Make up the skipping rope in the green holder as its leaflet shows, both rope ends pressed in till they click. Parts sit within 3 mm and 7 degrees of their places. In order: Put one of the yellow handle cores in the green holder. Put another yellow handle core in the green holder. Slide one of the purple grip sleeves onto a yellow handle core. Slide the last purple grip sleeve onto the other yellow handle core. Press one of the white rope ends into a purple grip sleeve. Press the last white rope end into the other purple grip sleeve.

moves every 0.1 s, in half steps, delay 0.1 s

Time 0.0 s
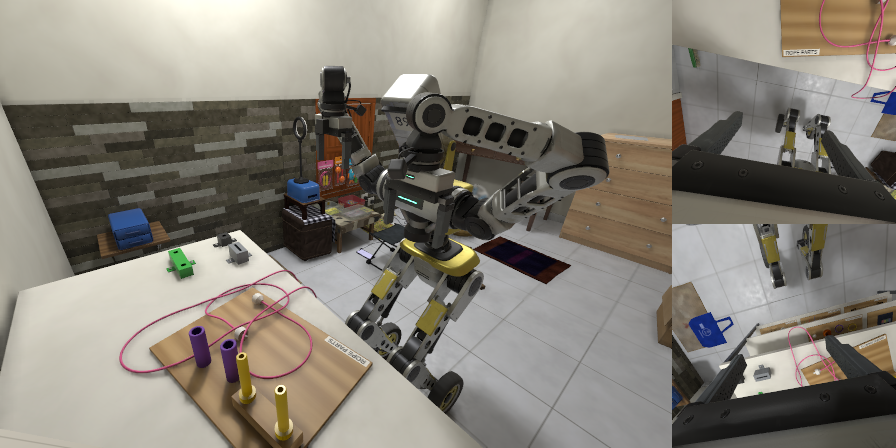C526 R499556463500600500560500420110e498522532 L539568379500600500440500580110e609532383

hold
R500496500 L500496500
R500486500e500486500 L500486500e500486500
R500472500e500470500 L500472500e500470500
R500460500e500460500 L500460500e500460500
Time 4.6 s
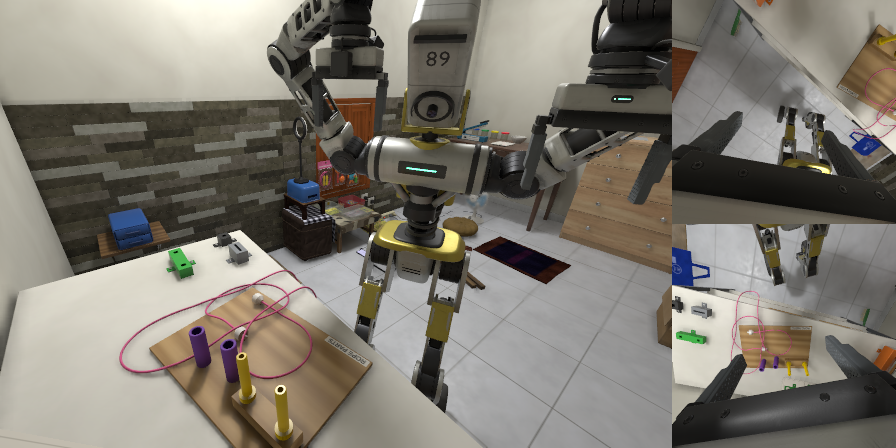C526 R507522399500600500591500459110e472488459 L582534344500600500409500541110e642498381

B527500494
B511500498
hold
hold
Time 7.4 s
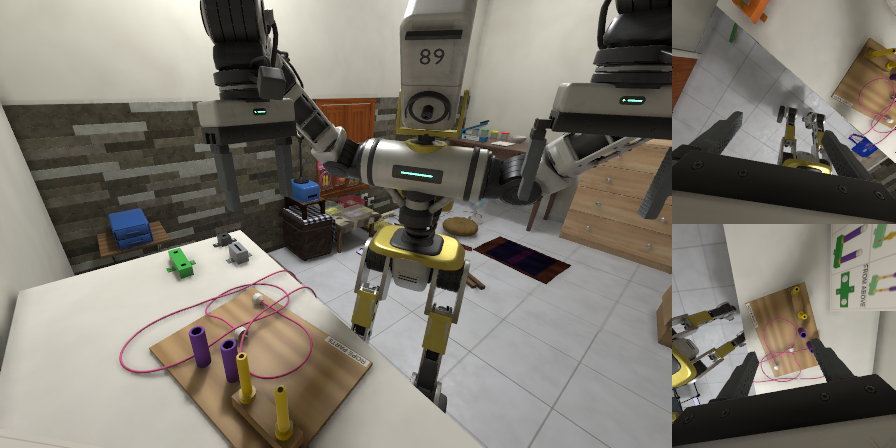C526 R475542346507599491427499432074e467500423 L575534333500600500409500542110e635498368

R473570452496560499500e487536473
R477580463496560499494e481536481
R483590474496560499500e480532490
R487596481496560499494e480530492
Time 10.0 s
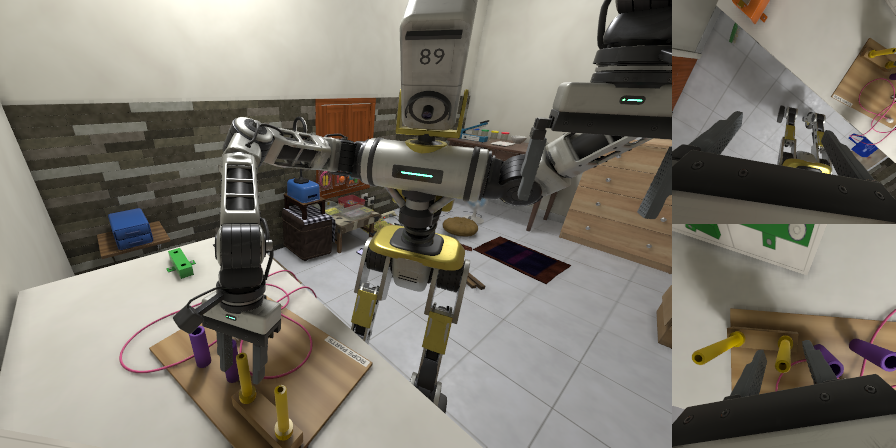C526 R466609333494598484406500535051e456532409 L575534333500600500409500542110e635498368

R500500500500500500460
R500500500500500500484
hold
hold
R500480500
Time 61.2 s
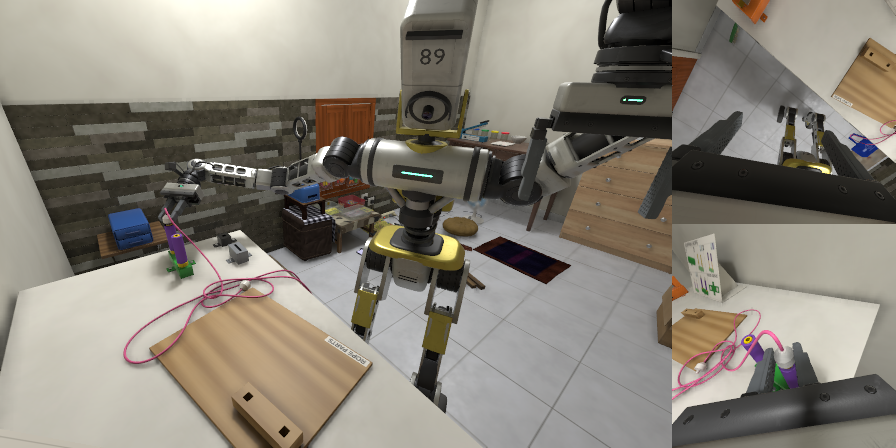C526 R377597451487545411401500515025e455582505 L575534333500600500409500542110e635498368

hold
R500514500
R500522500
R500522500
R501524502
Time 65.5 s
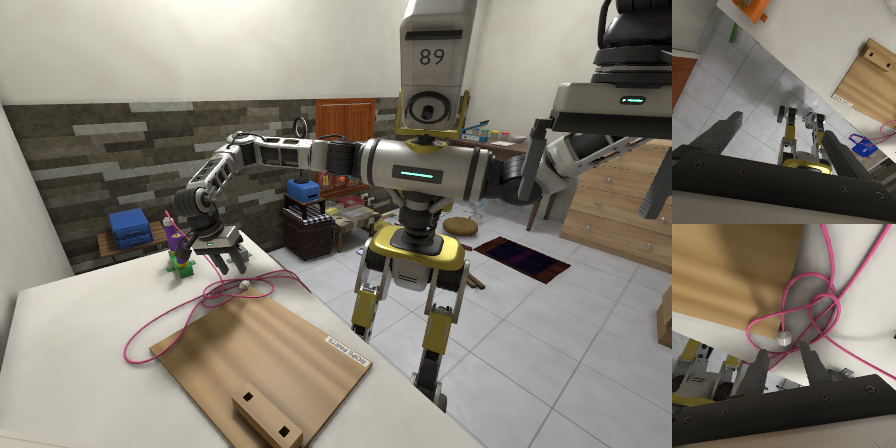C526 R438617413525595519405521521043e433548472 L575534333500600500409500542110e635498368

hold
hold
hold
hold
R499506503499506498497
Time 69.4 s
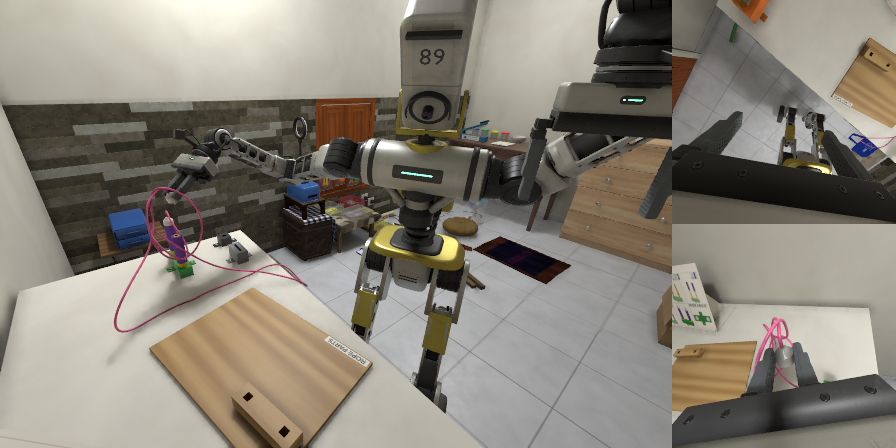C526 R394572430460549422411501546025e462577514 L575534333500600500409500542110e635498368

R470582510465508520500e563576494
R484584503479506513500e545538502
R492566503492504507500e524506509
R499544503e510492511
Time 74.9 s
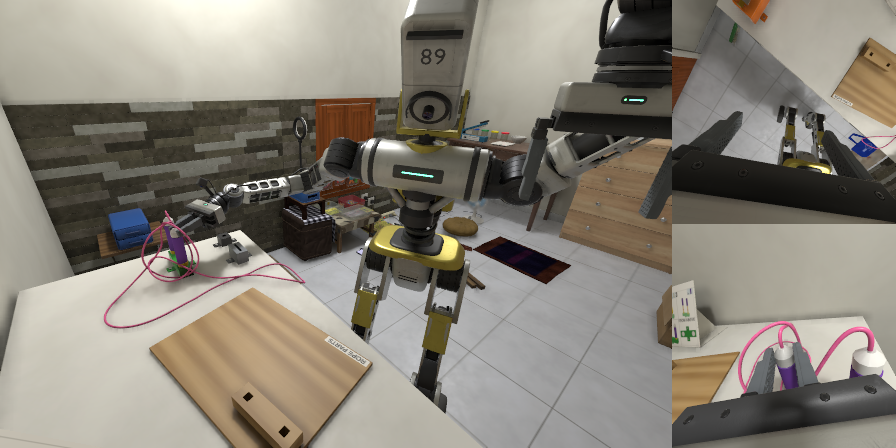C526 R391598433450520416414500551025e478587519 L576534333500600500409500542110e635498368

R500514500
R500510500
R500506500
hold
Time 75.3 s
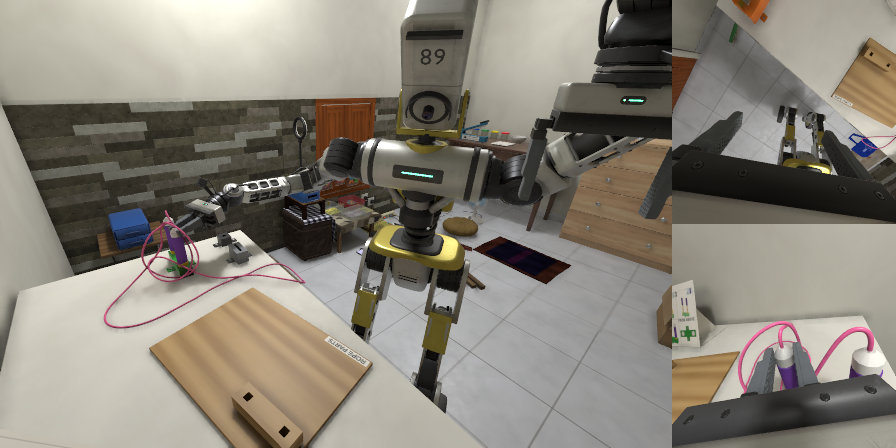C526 R391598433450521416414500551025e478586520 L575534333500600500409500542110e635498368

hold
R500500500500500500500
hold
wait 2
R500500500500500500510
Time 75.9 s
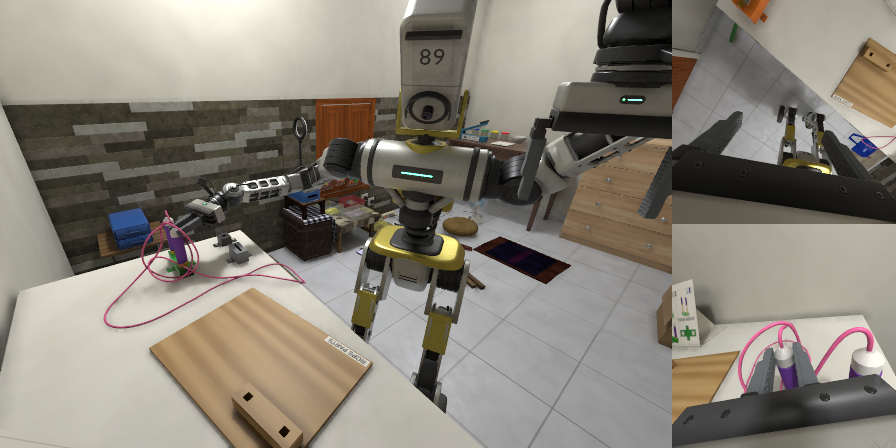C526 R391598434450521416414500551025e478585520 L575534333500600500409500542110e635498368

R500500500500500500509
hold
hold
R504500505
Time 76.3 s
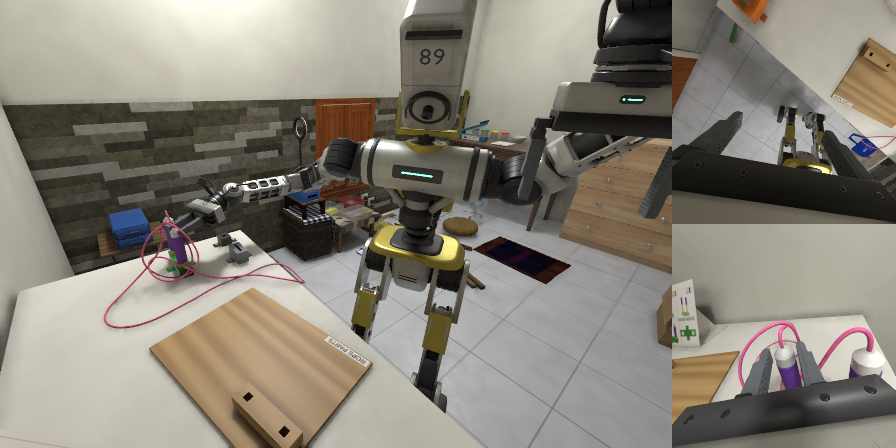C526 R391598434450521416414500551034e478585520 L575534333500600500409500542110e635498368

R513500519502500499500
R521494537503500497500e529480524
R529482556503500497500e537460536
R531472559507500496507e535436541
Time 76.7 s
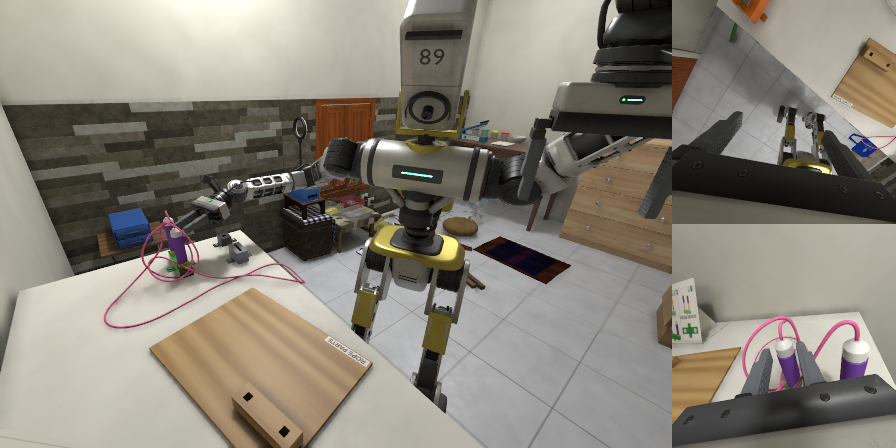C526 R394597439450523416414501551034e482583523 L575534333500600500409500542110e635498368

R522464552518500490500
R513458540527500485509
R510454535528500484500
R510452535528498484506
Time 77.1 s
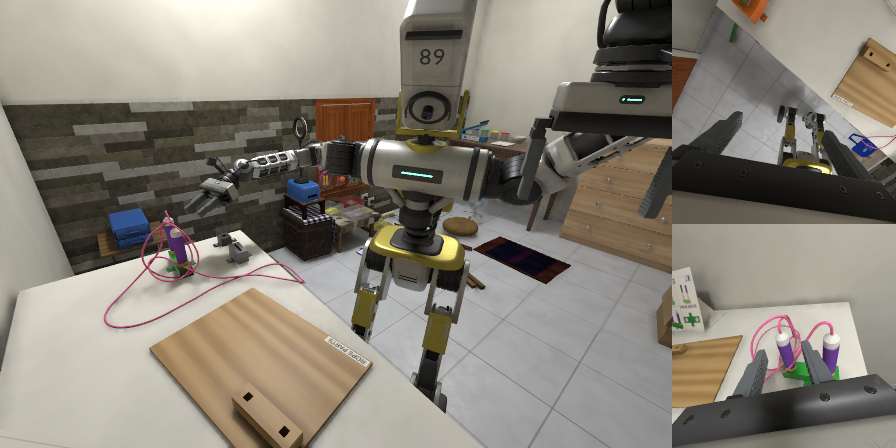C526 R399589450453539421414500551047e486564531 L575534333500600500409500542110e635498368

R510452535528500484500
R507454534528500482505
R507456534527500485500
R506462530523500486500
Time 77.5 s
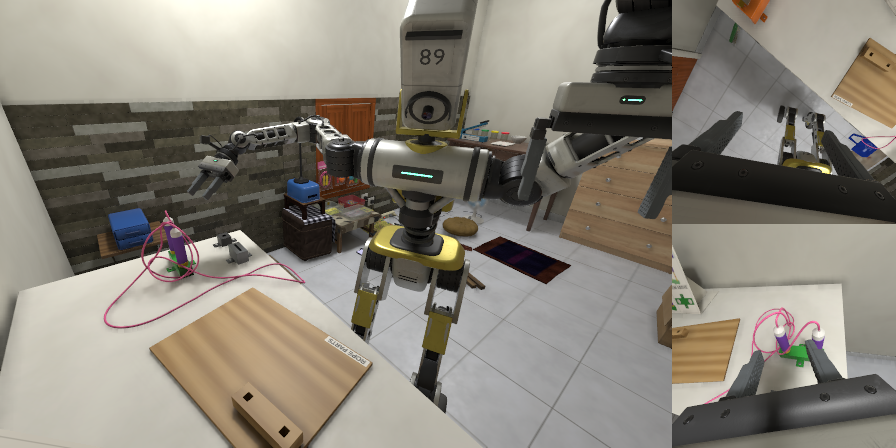C526 R401578458459561432414500551058e485542532 L575534333500600500409500542110e635498368

R506472523518500490500
R503482514511500494500
R502492506
R501498502502500499503
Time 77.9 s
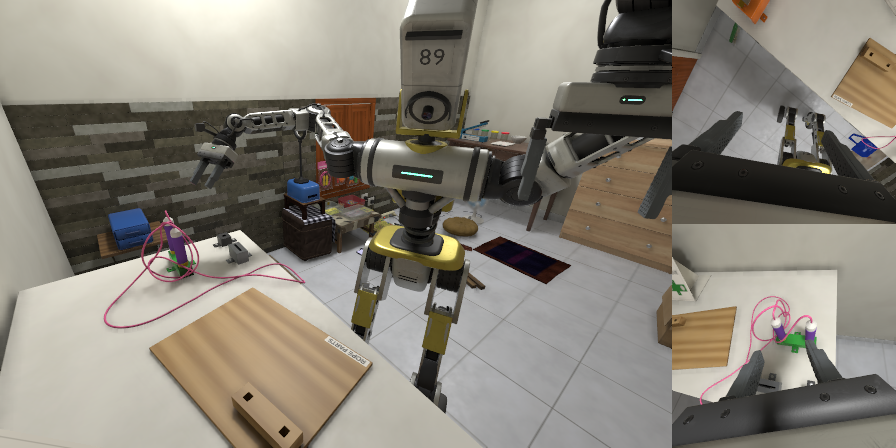C526 R402573462464571439414500551058e485532530 L575534333500600500409500542110e635498368

hold
hold
hold
hold
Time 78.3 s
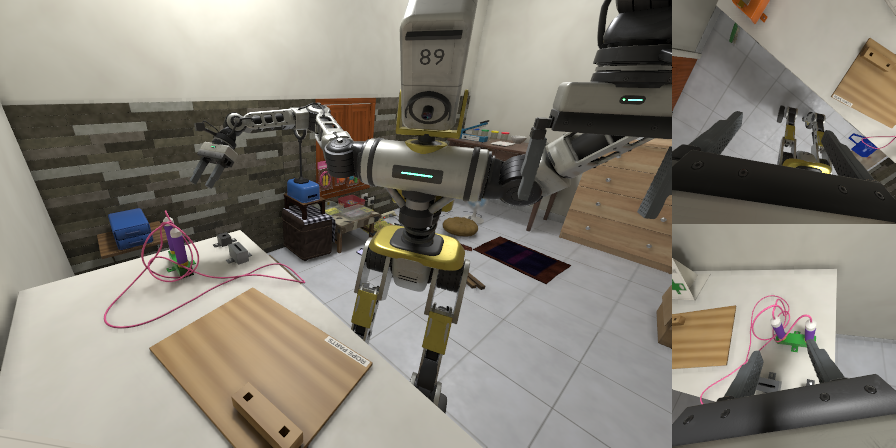C526 R402573462464571440414500551061e485532530 L575534333500600500409500542110e635498368

hold
hold
hold
hold
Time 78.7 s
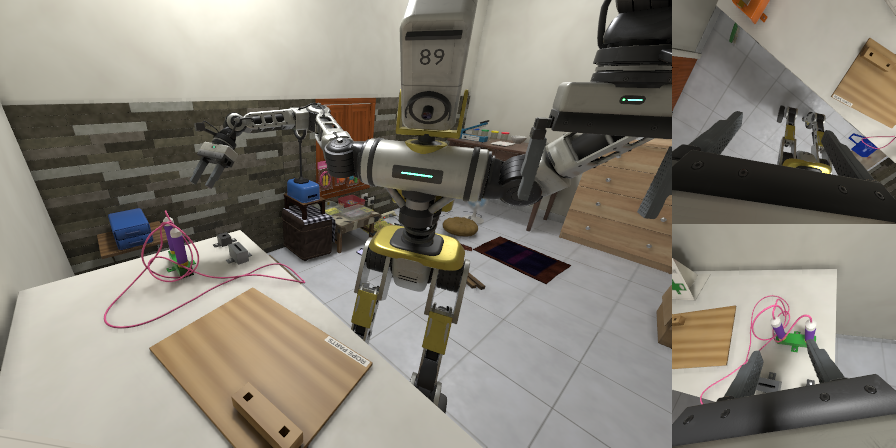C526 R402573462464571440414500551061e485532530 L575534333500600500409500542110e635498368

hold
hold
hold
hold
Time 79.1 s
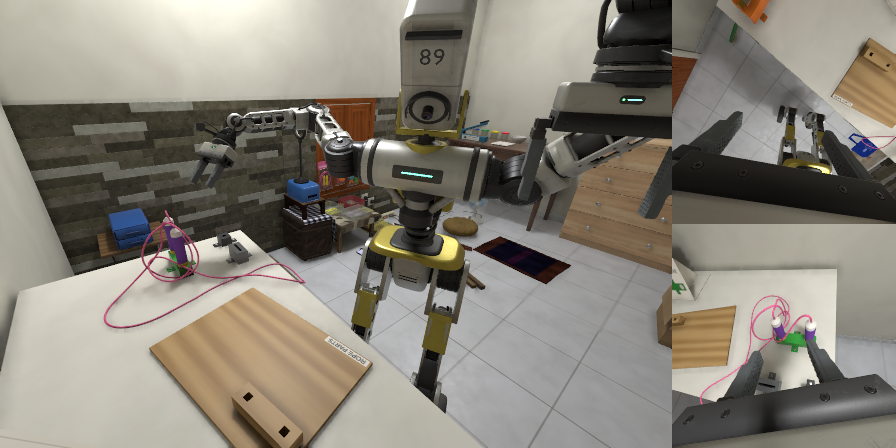C526 R402573462464571440414500551061e485532530 L575534333500600500409500542110e635498368

done
